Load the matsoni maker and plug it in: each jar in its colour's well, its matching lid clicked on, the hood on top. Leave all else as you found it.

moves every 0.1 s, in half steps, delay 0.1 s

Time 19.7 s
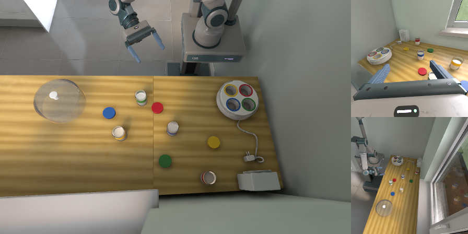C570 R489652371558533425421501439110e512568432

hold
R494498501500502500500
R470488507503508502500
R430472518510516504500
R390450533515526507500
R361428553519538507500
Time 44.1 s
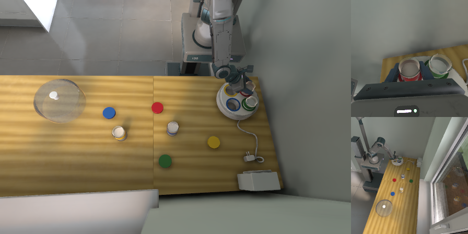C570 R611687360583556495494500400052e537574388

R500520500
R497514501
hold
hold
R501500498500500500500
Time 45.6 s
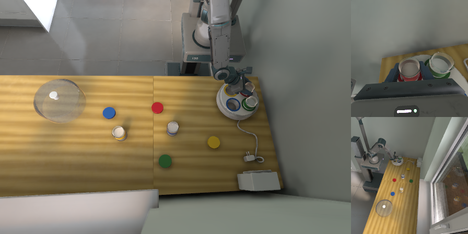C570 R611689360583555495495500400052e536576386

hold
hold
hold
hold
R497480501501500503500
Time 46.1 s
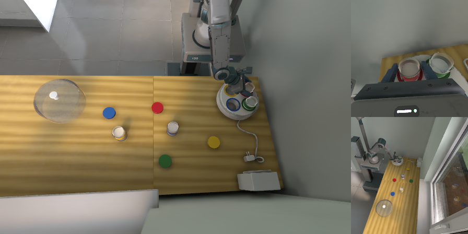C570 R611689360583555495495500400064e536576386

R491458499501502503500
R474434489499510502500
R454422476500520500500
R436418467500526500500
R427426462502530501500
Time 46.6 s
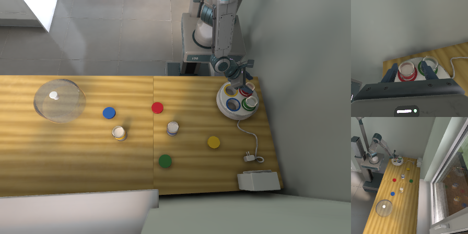C570 R604675356581557487485500401064e541566400

R417438456502532501500
R408452450502532501500
R402470449500532500500
R399486447500532500500
R397494446500532500500
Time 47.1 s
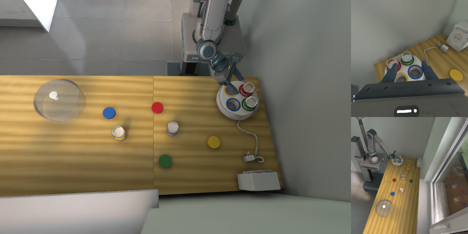C570 R581663345574557466458500409064e546559417

R396498447502532501500
R396500447502530501500
R394502446501530503500
R394504446499532502500
R396508447499532502500
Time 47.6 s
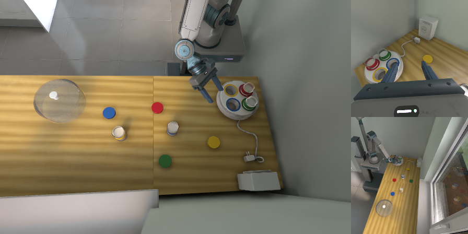C570 R554662331562559447435501424064e539560415

R400520450502532501500e455518482
R401534451502532501500
R404548454499534502500
R410556456499532502500
R419560459501530503500
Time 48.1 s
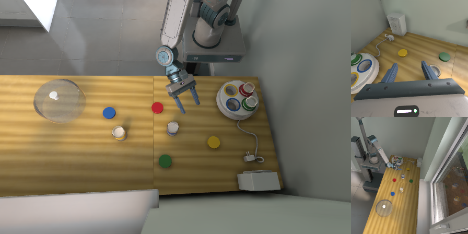C570 R529670319544559432416500446064e527566410

R426558464502528501500
R443544474499522502500
R461530483499514502500
R482512491
R495504497500504500500
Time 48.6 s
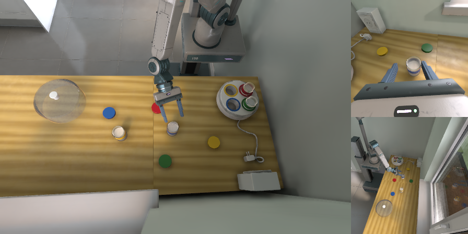C570 R514682312530560426407500462064e517575402

hold
R502500501500500500500
hold
hold
hold
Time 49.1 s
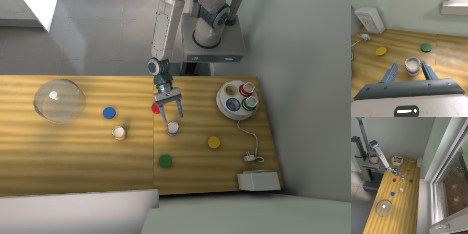C570 R514682312530560426407500463064e517574401

R497514486500500500516
R495528474
R498538468
R502536473
R506532478
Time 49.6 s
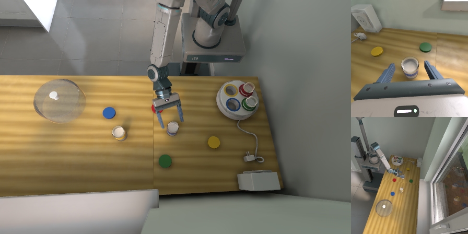C570 R513689307530560426407500463080e513580396

R507528481
R508524484
R506522487
hold
hold
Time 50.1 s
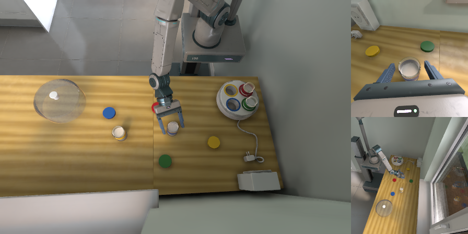C570 R515694303530560426407500463080e511584392

R500500500
R500500500
R500500500500500500460
R500498500500500500460
R500500500500500500460
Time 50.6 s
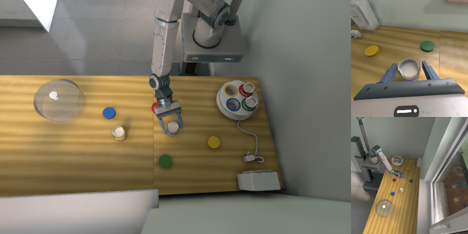C570 R515695303530560426407500463055e511585391

R500500500500500500490
R500500500500500500490
R500500500500500500490
hold
hold
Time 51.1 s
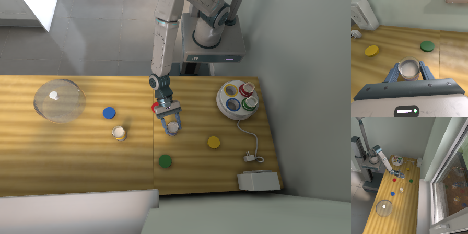C570 R515695303530560426407500463053e511585391

hold
hold
R500474500
R503446502
R518418509500492500500
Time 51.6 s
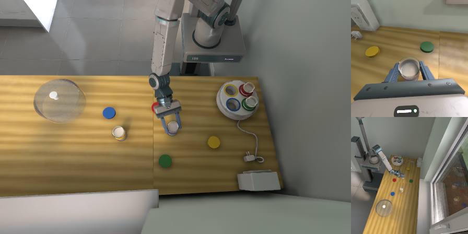C570 R515692303530560426407500463053e511584392

R536410518500482500500
R555412525500472500500
R570420532500466500500
R578430537500464500500
R582438539500462500500
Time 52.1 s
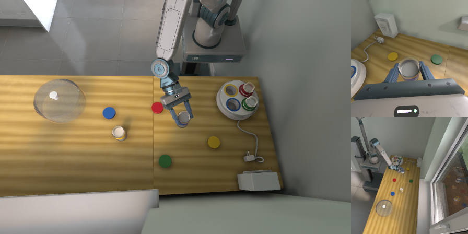C570 R529669309546560434418500442053e525569403

R586452539500460500500
R591466542500460500500
R596482546500462500500
R600492548500462500500
R602500549500462500500
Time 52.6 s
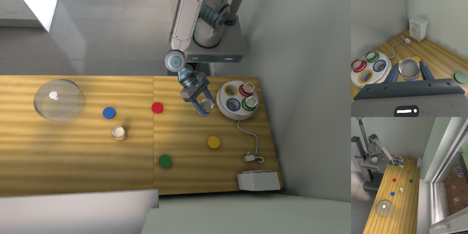C570 R550661319563560451439499420053e532565407

R600502548500462500500
R600508548500462500500
R595518547500462500500e505506484
R589536546501462498500
R580548542500464500500
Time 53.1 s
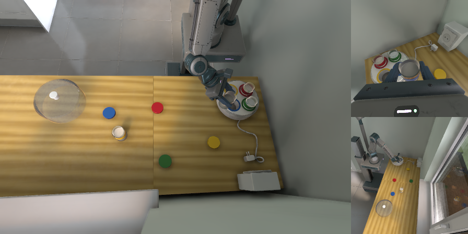C570 R576664331576560475469499405053e537564406

R575556539502466501500
R564556533502470501500
R541550521500480500500
R518538509500490500500
R504520505
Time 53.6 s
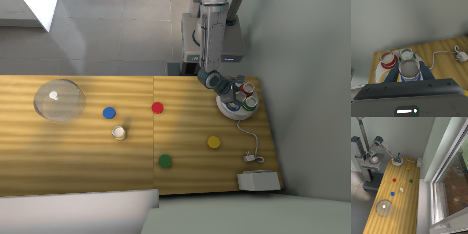C570 R591677338580560495494500400053e535571394

R499506502
hold
hold
hold
hold
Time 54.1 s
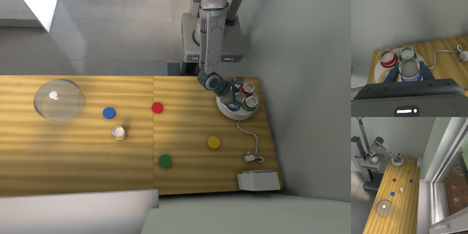C570 R591679339579561496495500400053e534572392

hold
R503508499
R504518498
R504524498
R501522498
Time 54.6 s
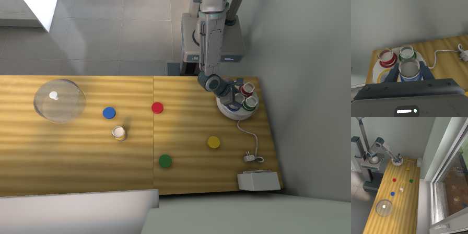C570 R592682338580561496495500400053e533574389

R500522500
R500522500
R500522500
R500522500
R498522499
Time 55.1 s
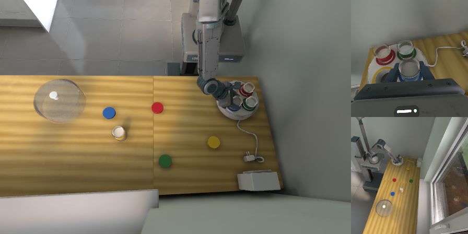C570 R592687338580560496495500400053e532577386

R498520499
R500512500
hold
hold
R501500498500500500500
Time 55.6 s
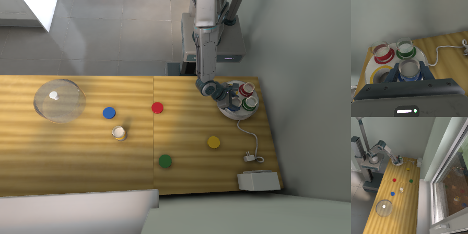C570 R592689338581559496495500400053e530579384

hold
hold
hold
R500500500
hold
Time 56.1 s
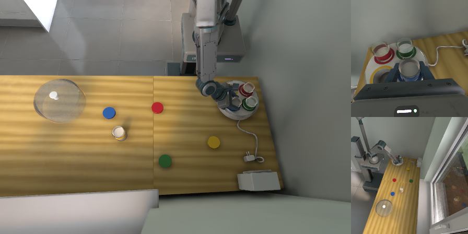C570 R592689338581559496495500400053e530579384

hold
hold
R500500500500500500512
hold
hold
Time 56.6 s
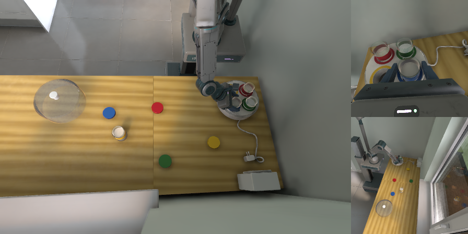C570 R592689338581559496495500400065e530579384

hold
R497478501501502503500
R491452499501504503500
R469428493499512502500
R444416484498522499500
R422414478498530499500
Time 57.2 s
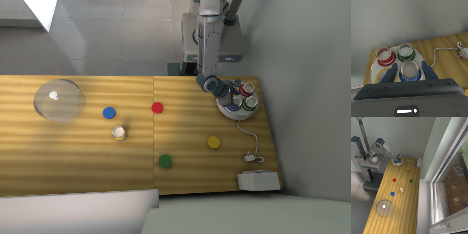C570 R588679337579560491489500401065e534570395

R413422474498532499500
R403440470500534500500
R392458469501534498500
R386476467499534497500
R382490467498534499500
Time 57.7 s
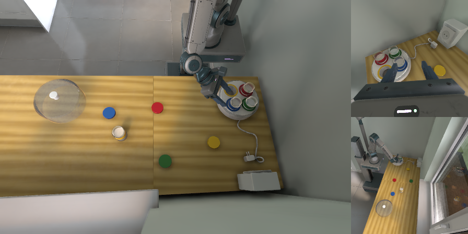C570 R566663331574560470463499407065e536564407

R382496467498532499500
R382498467500532500500
R382500467500534500500
R381500468498534499500
R381500468498532499500
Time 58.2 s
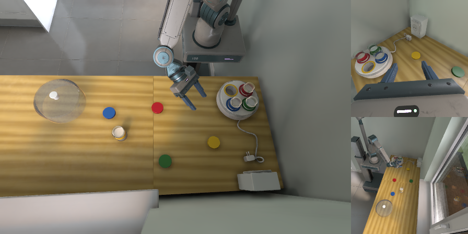C570 R533662322561559447435499424065e527567408

R381500468500532500500e461518499
R381500468500534500500
R380498470497534501500
R381500468497534501500
R381504468498534499500
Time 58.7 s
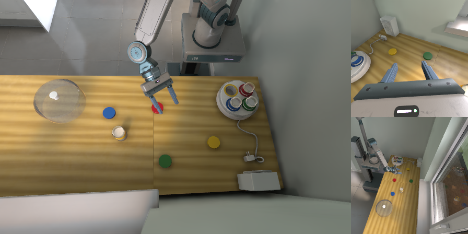C570 R502662315544558431416499446065e517572407

R381516471500534500500
R383528472500534500500
R390544472498534499500
R396556473498534499500
R403564475498534499500
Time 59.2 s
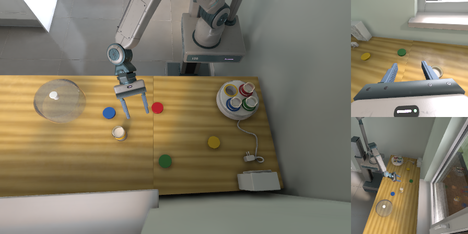C570 R472669308522557421404500473065e506581402

R412562479499530502500
R434550485499524502500
R457532490499516502500
R480514495
R494506499500502500500
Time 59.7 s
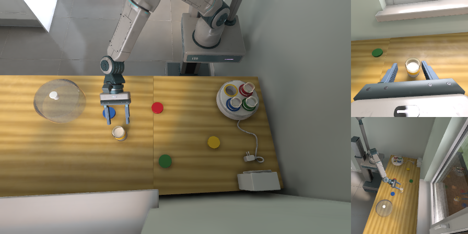C570 R455681304506557418400500493065e499589399

hold
hold
hold
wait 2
R498516487500500500515
R498532477
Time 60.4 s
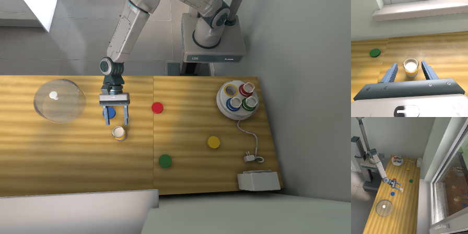C570 R454681304505557418400499494070e498591398

R499542471
R500538474
R502532478
R501530479
R501524484
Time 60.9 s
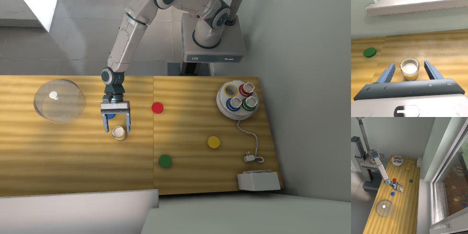C570 R454691297505557418400500494080e495599393

R501522487
R501512491
hold
hold
hold
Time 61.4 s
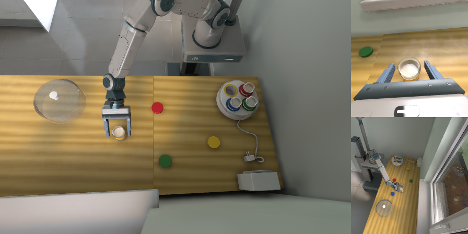C570 R454694295505557418400500494080e494601391

R500500500500502500460
R500500500500502500460
R500500500500500500460
R500500500500500500490
R499500502500500500490
